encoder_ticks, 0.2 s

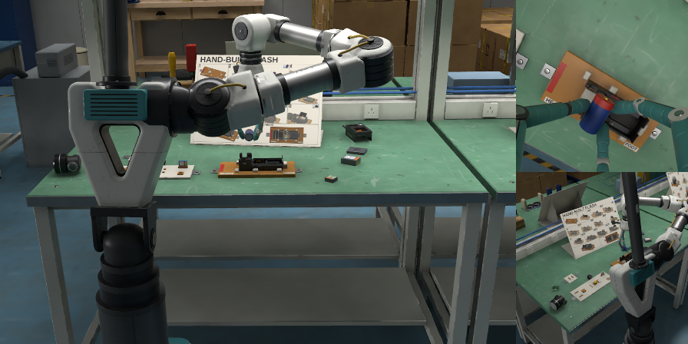R joints 148 74 -116 127 -71 96 -42, 391 -267 903, 1 2 -100, 7 -100 -2, 26, tips 0 -23 200, 15 10 198, -14 10 199. Torso joints 177. Base. Camera -1201 -416 1398, 93 8 -35, 8 -100 -2
3727,2890,731,3495,1243,3139,1564,26,0,-23,200,15,10,198,-14,10,199,177,0,0,2048

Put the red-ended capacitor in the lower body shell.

3714,2967,720,3518,1195,3165,1535,10,0,-15,198,14,5,197,-15,4,198,178,0,0,2048
